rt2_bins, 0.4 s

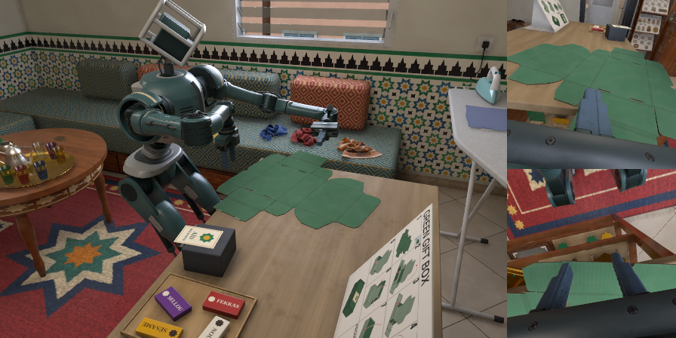R 285 -45 58, 4 0 -100, 0 100 0, 54. L 575 197 81, 2 -98 -20, -99 0 -10, 0. Base. Camera 892 -1221 725, -35 81 -47, 92 39 -2

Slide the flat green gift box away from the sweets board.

0 165 93 134 128 110 127 255 105 127 128 186 81 81 254 128 128 128
